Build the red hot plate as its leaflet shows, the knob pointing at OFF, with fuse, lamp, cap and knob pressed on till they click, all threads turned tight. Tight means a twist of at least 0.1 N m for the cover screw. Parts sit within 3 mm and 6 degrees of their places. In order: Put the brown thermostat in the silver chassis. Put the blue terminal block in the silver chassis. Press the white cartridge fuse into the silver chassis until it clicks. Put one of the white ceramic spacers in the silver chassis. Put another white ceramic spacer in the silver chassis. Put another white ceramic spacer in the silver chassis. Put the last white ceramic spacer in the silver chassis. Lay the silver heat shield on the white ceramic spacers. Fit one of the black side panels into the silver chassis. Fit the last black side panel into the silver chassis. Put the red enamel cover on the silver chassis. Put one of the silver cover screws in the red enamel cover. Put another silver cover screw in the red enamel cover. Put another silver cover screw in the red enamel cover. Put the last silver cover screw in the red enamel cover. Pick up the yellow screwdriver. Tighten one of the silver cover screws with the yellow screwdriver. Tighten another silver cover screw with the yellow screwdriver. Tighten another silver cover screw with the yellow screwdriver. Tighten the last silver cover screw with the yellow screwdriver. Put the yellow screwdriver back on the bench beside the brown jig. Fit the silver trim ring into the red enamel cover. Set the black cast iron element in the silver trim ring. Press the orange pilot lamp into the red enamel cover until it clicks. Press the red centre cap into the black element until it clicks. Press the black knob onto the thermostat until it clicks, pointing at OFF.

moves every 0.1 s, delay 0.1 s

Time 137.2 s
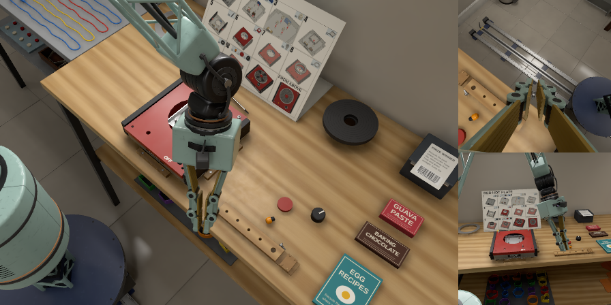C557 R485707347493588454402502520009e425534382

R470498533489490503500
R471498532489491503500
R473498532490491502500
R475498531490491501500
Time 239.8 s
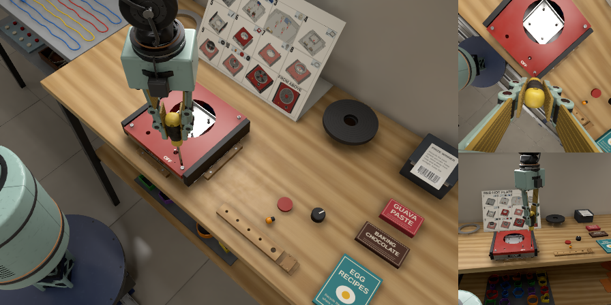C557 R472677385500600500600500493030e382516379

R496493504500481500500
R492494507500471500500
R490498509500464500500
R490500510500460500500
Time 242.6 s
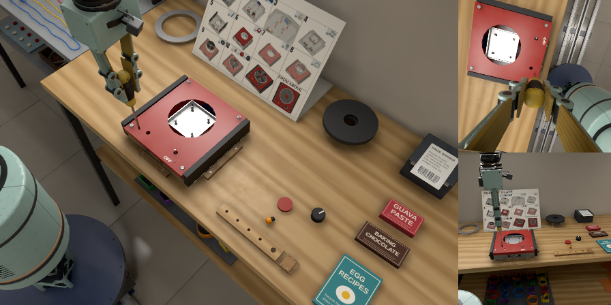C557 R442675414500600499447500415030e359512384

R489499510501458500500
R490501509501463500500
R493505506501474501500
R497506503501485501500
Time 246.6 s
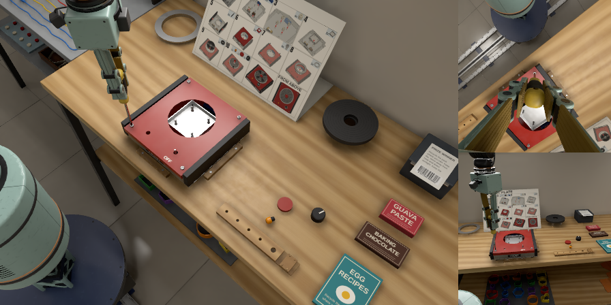C557 R437679419500600500505500600030e360512385

R500502499499540500500
R500502499499540500500
R500502499500540500500
R500502499500540500500
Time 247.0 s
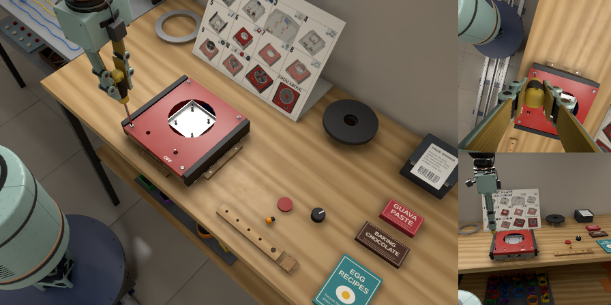C557 R437679419500600500555500583030e359512385

R499502500499540500500
R499502499499540500500
R499502499500541500500
R500502499500541500500
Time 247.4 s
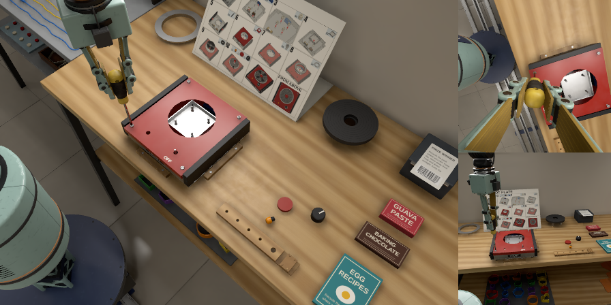C557 R437679418500600500596500530030e359512385

R500502500500540500500
R500502500499540500500
R499502500500540500500
R499502500500540500500
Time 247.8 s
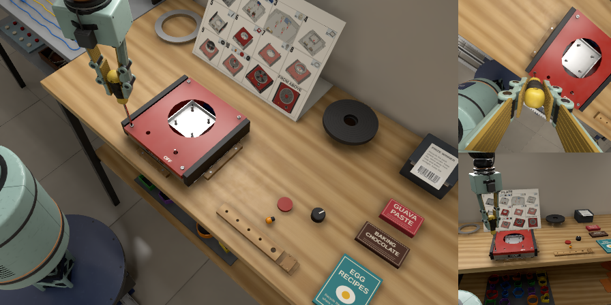C557 R437679418500600500595500468030e359512385

R499502500500540500500
R500502500500535500500
R500502500500520500500
hold
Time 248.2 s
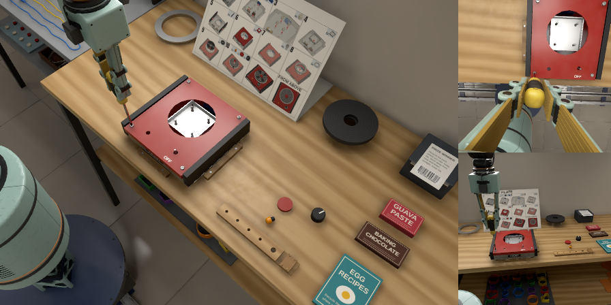C557 R436679418500600500562500422030e359512384

hold
R500498500
R500496500500497500500
R500496500500483500500
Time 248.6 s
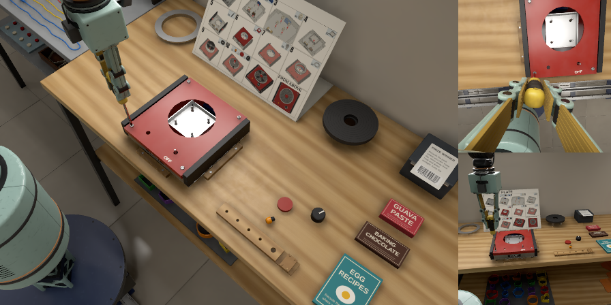C557 R436679418500600500558500418030e358512384

R501498500500469500500
R501499499500462500500
R501500499500461500500
R500500500500461500500
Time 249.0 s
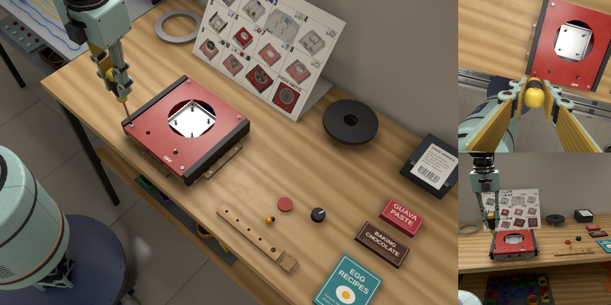C557 R437677418500600500585500447030e358512384

R500500500499461500500
R501500500499461500500
R501500500500461500500
R501500500501461500500
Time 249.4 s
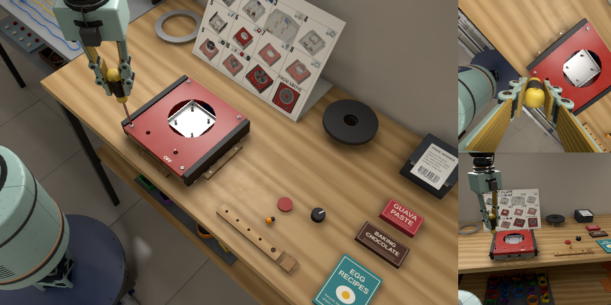C557 R437678418500600500600500506030e358512384

R500499500501461500500
R500500500500461500500
R501500500499461500500
R501500500500461500500
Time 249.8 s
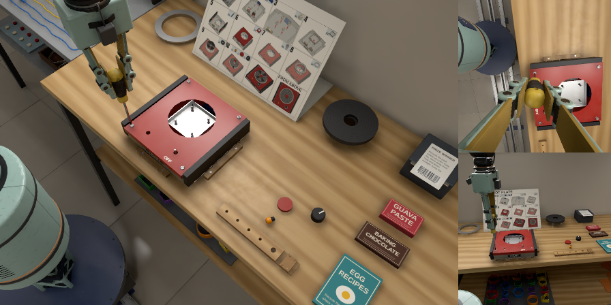C557 R437678418500600500579500561030e358512384

R500499501500461500500
R500500501500461500500
R500500501500461500500
R500500500500461500500
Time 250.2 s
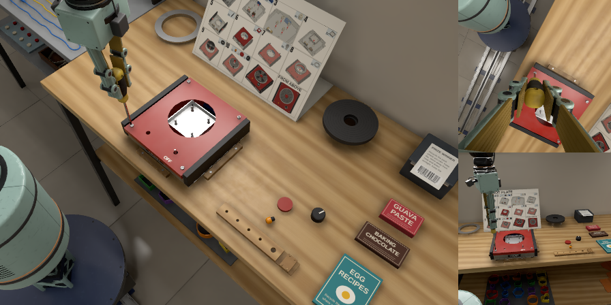C557 R437677419500600500537500593030e359512384

R500499500500461500500
R500500501500461500500
R500500501500461500500
R500500501500461500500
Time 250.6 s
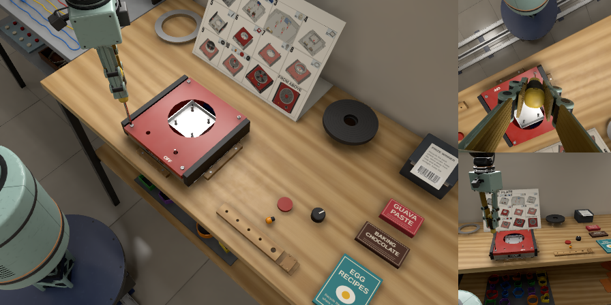C557 R437678419500600500470500595030e359512385

R500500500500460500500
R500500500500460500500
R499500500500461500500
R499499501500461500500
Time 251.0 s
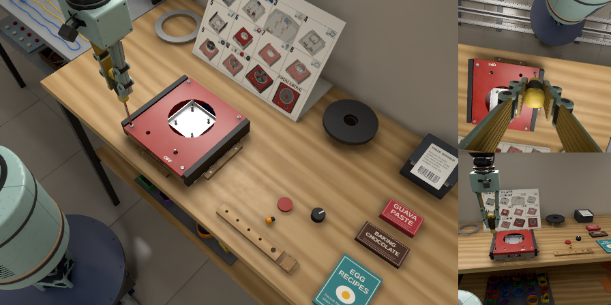C557 R437678419500600500421500561030e359512385

R499499501500461500500
R499500500500461500500
R500500500500461500500
R500500500500461500500
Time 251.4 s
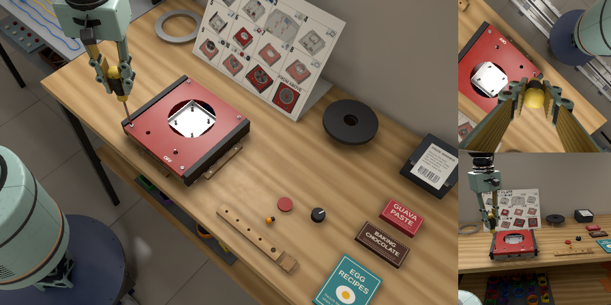C557 R437678419500600500400500505030e359512385

R499500500500461500500
R499500499500460500500
R500500499500464500500
R500503500500479500500
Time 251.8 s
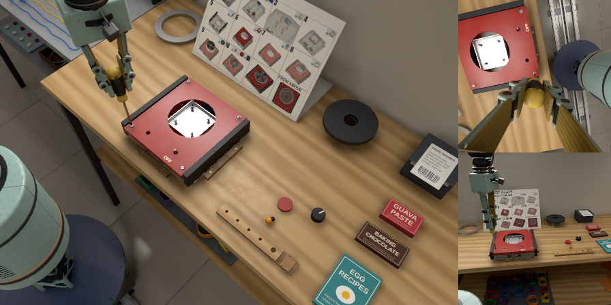C557 R437678419500600500411500454030e358512384

R500506500500498500500
R500504500500518500500
R500502500500533500500
R501502500499539500500
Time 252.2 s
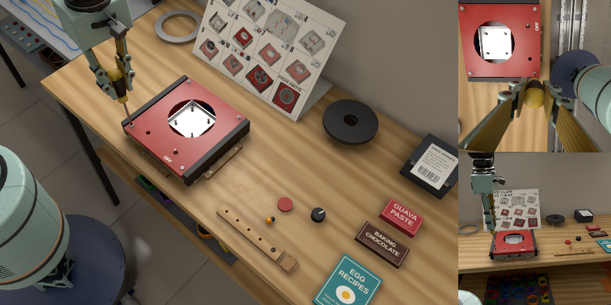C557 R437679419500600500419500441030e359512385

R501502500500540500500
R501502500500540500500
R500502500500541500500
R501502500499541500500
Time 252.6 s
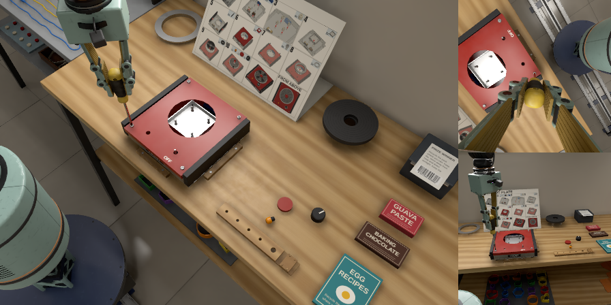C557 R437679419500600500400500497030e360512385

R501502499500540500500
R501502499500540500500
R500502499500540500500
R500502500499540500500
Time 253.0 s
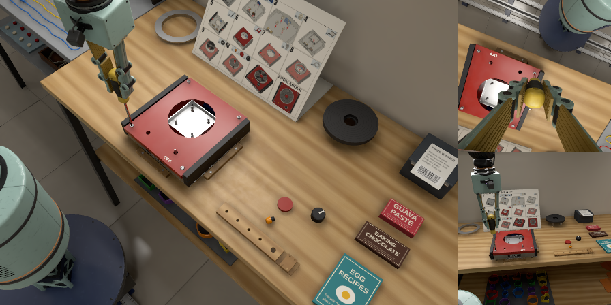C557 R437679419500600500412500548030e360512385

R500502499499540500500
R501502499500541500500
R501502499500541500500
R500502499499541500500
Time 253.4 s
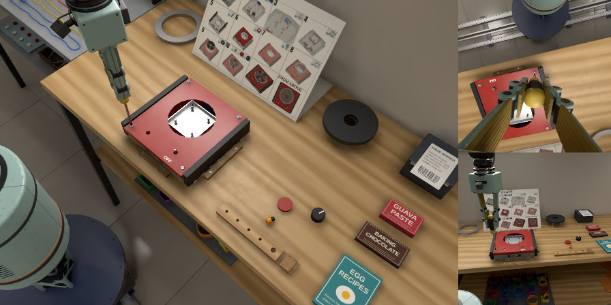C557 R437679419500600501462499593030e360512385

R500502499499540500500
R500502499500540500500
R500502499500540500500
R500502499499540500500
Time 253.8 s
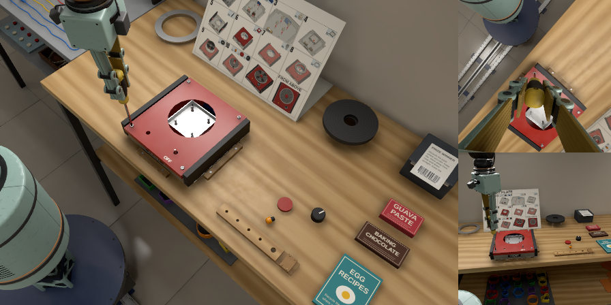C557 R437679419500600501523499597030e360512385

R500502499500540500500
R500502499500540500500
R500502499499540500500
R499502499499540500500
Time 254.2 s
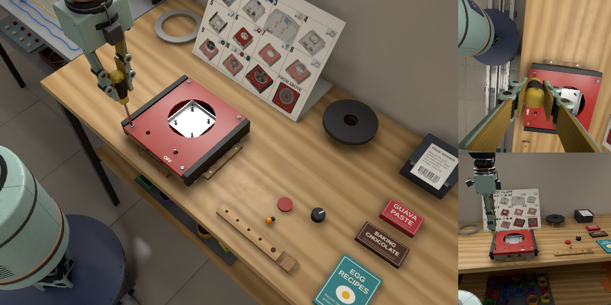C557 R437679418500600501574500567030e360512385

R499502499500540500500
R499502499500541500500
R499502500499541500500
R500502500499540500500
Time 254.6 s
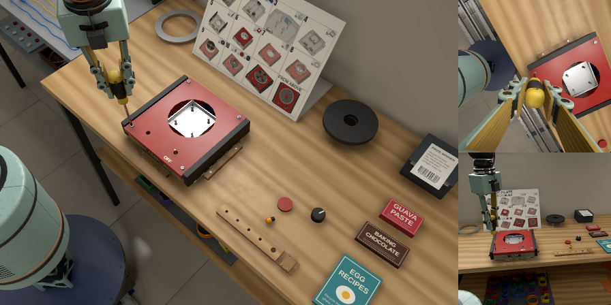C557 R437679418500600501598500521030e359512384

R499502500500540500500
R500502500500541500500
R499502500500541500500
R500502500500540500500
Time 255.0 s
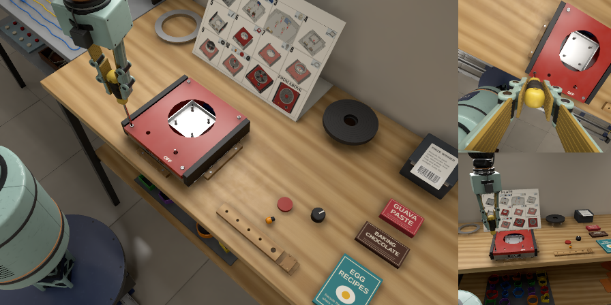C557 R437679418500600500589500454030e359512385

R499502500500535500500
R500502500500520500500
hold
hold
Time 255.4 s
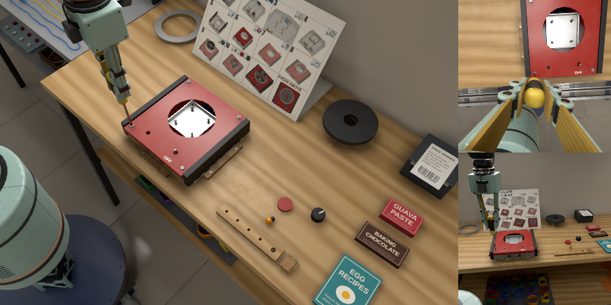C557 R436679419500600500559500419030e359512385

R500502500500501500500
R500501500
R500498500
R500495500500495500500
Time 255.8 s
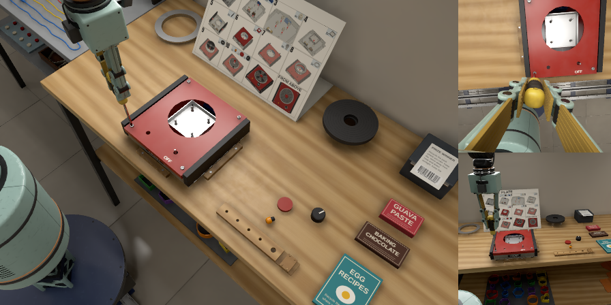C557 R436679419500600500557500418030e359512385

R500496499500480500500
R500499499500466500500
R501500500500461500500
R501500500499461500500
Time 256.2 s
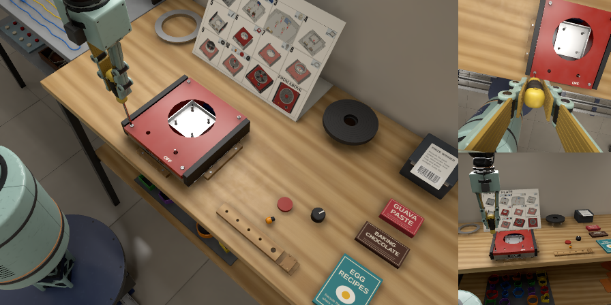C557 R436678418500600500583500444030e358512384

R501500500500461500500
R500500500500461500500
R500499499500461500500
R501500500500461500500
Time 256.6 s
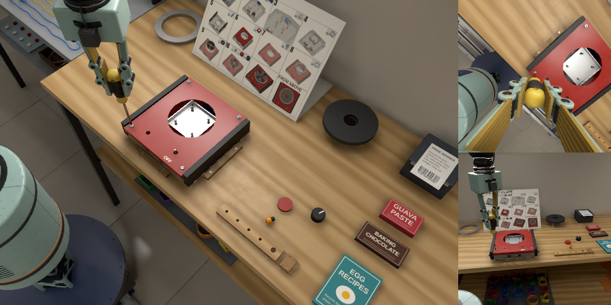C557 R437678418500600500600500493030e358512384

R501500500500461500500
R501500500500461500500
R500499500500461500500
R501500501500461500500
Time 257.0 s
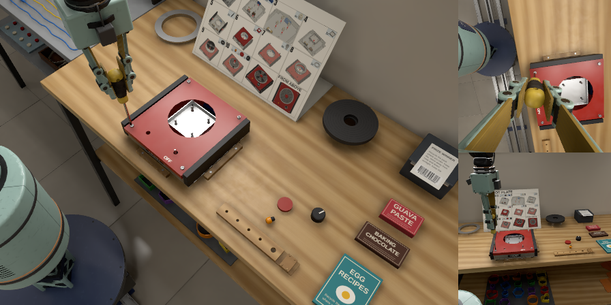C557 R437678418500600500586500552030e359512384

R501500501500461500500
R500500500500461500500
R500499500500461500500
R500499501500461500500
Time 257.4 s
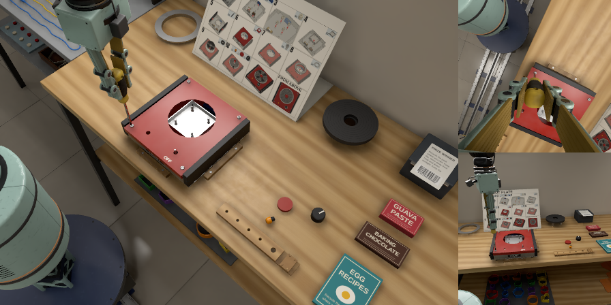C557 R437678418500600500534500594030e359512385

R500500501500461500500
R500500500500461500500
R500500500500460500500
R500500501500460500500
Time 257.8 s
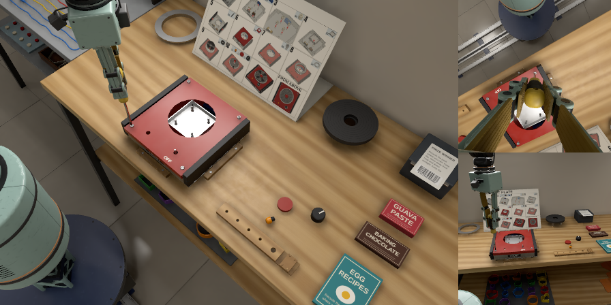C557 R437678419500600500482500598030e359512385

R500500501500461500500
R500500501500461500500
R499500500500461500500
R499500500500461500500
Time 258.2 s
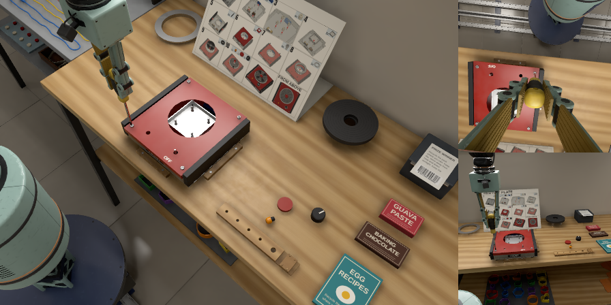C557 R437678419500600500424500564030e359512385

R499499500500461500500
R500499501500461500500
R500500500500461500500
R499500500500461500500
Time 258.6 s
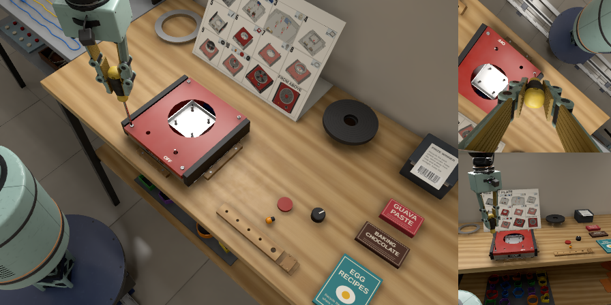C557 R437678419500600500400500509030e359512385

R499500500500460500500
R499500500500461500500
R500500500500461500500
R500501500500467500500
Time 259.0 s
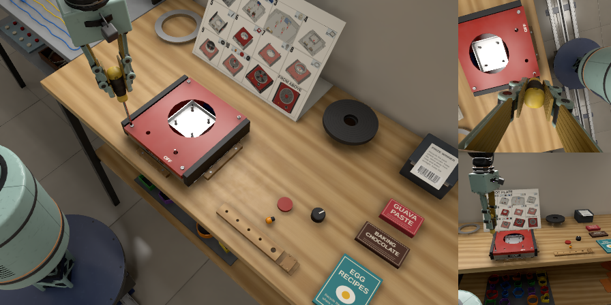C557 R437678419500600500413500451030e359512385

R500504500500483500500
R500505500500502500500
R500503500500522500500
R500502499500535499500
